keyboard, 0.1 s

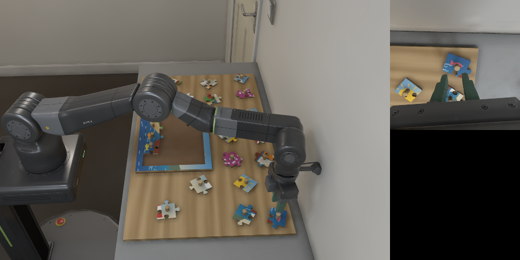R 233 893 667, 1 100 1, 15 1 -99, 27. Base. Camera 975, 0 67 74, 100 1 0

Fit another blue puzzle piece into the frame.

> s1
